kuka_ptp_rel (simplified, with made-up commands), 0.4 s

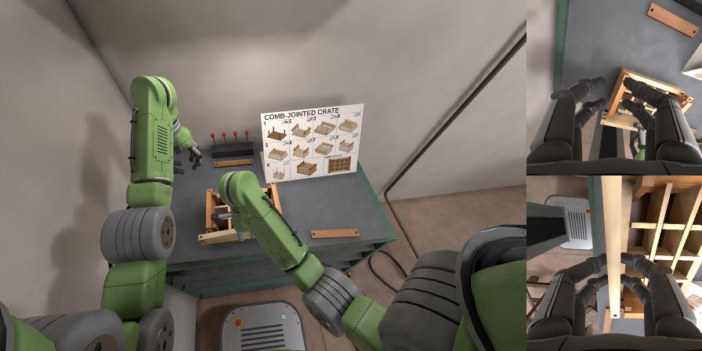R joints -37 -24 65 74 116 153 148, 372 20 130, 0 0 -100, 100 9 0, 12, tips 18 -14 145, 18 14 146, -18 14 146, -18 -14 146. L joints 0 6 87 21 117 151 -133, 560 196 260, 0 0 -100, 34 -94 0, 24, tips 18 20 147, 18 -20 146, -18 -20 147, -18 20 146. Torso joints 838. Base. Head -6 54. Camera 107 -7 795, 58 -6 -81, -11 -99 0

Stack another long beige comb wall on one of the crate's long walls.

R: PTP_REL {A1 0.29, A2 1.34, A3 -4.10, A4 1.63, A5 2.36, A6 -2.81, A7 2.07}
R: GRIP(0.0)
L: PTP_REL {A1 0.01, A2 0.07, A3 -0.07, A4 -0.01, A5 0.02, A6 -0.02, A7 0.01}
L: GRIP(24.1)
